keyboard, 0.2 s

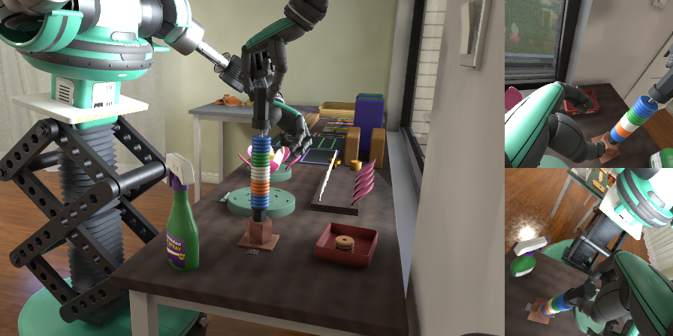R 18 78 751, -2 100 -1, -90 -1 44, 10, tips 16 30 124, 15 64 125, 6 45 63, -10 43 56, -22 42 51. L 57 197 850, -31 61 -73, -92 -1 39, 55, tips 15 -12 124, 24 -81 125, 6 -82 126, -10 -40 66, -21 -39 60. Base. Camera 370, 0 28 96, 100 -2 0

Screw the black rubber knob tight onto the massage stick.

R> f2 x10 L> x1
